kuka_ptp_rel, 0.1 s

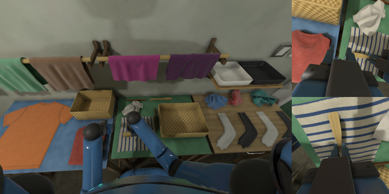R joints -40 9 103 -1 -111 -49, 389 45 815, 2 0 -100, 100 0 2, 13. L joints -1 -16 140 0 -95 0, 405 213 897, 47 0 -88, -1 -100 0, 40. Torso joints 645. Base. Head -3 52. Camera 106 -4 1565, 62 -3 -78, -5 -100 0

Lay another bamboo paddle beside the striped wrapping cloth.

R: PTP_REL {A1 -0.01, A2 -0.05, A3 -0.16, A4 0.00, A5 0.21, A6 0.01}
R: GRIP(0.0)
